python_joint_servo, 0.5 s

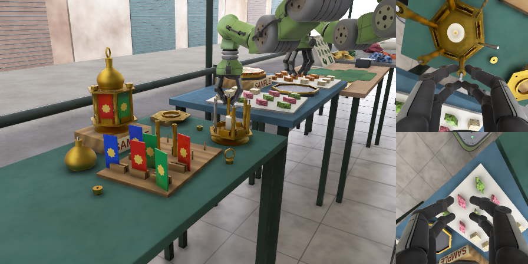R joints 40 -19 79 53 118 150 26, 392 -461 202, 0 0 -100, 61 79 0, 28, tips 19 -22 146, 18 22 146, -18 22 146, -18 -22 146. L joints -37 46 4 48 140 120 22, 539 -158 126, -1 -1 -100, 91 42 -1, 11, tips 18 12 147, 18 -15 147, -18 -7 146, -18 6 146. Torso joints 790. Base. Camera -38 878 422, 54 -77 -34, -82 -57 0
right.servo_j([0.700, -0.323, 1.383, 0.922, 2.060, 2.617, 0.447])
right.gripper.move(0.028)
right.move_thumb(0.019, -0.022, 0.146)
right.move_index(0.018, 0.022, 0.146)
right.move_middle(-0.018, 0.022, 0.146)
right.move_ring(-0.018, -0.022, 0.146)
left.servo_j([-0.654, 0.796, 0.061, 0.838, 2.441, 2.091, 0.379])
left.gripper.move(0.011)
left.move_thumb(0.018, 0.012, 0.147)
left.move_index(0.018, -0.015, 0.147)
left.move_middle(-0.018, -0.007, 0.146)
left.move_ring(-0.018, 0.006, 0.146)
torso.move(0.790)
base.move(0.000, 0.000, 0.000)

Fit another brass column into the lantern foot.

right.gripper.move(0.029)
right.move_thumb(0.018, -0.023, 0.146)
right.move_index(0.018, 0.023, 0.146)
right.move_middle(-0.018, 0.023, 0.146)
left.servo_j([-0.654, 0.794, 0.061, 0.839, 2.442, 2.090, 0.380])
left.gripper.move(0.030)
left.move_thumb(0.018, 0.022, 0.146)
left.move_index(0.018, -0.026, 0.146)
left.move_middle(-0.018, -0.021, 0.146)
left.move_ring(-0.018, 0.021, 0.146)
